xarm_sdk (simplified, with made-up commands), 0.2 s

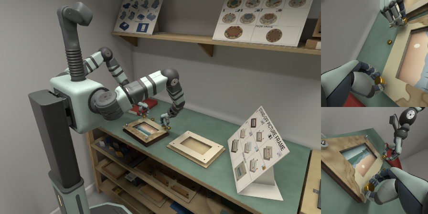R 508 -140 932, 0 0 -100, 12 99 0, 19, tips 13 24 104, 20 55 105, 5 55 105, -8 36 47. L 523 76 933, 0 1 -100, -88 47 1, 19, tips 13 -23 104, 20 -54 106, 5 -56 105, -9 -37 47. Base. Camera -343 -886 1617, 66 61 -43, 68 -74 -1
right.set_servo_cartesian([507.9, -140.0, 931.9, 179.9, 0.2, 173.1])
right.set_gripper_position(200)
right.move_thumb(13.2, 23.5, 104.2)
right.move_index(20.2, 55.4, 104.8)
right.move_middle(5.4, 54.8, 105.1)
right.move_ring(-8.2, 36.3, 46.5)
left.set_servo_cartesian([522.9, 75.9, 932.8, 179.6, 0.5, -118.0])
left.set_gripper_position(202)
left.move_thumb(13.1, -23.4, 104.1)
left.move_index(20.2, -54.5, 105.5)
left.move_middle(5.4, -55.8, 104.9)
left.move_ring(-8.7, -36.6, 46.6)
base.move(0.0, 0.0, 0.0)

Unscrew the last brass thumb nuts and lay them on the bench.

right.set_servo_cartesian([506.7, -139.1, 932.6, 179.7, 0.2, 197.0])
right.set_gripper_position(43)
right.move_thumb(14.1, 40.2, 99.1)
right.move_index(19.3, 49.1, 103.0)
right.move_middle(5.2, 46.8, 102.0)
right.move_ring(-8.2, 35.5, 47.2)
left.set_servo_cartesian([523.1, 75.8, 933.1, 180.0, 0.6, -92.9])
left.set_gripper_position(47)
left.move_thumb(15.1, -38.8, 99.1)
left.move_index(18.5, -45.2, 102.6)
left.move_middle(4.8, -49.4, 102.5)
left.move_ring(-8.7, -35.8, 47.2)
base.move(-0.1, -0.1, 0.0)
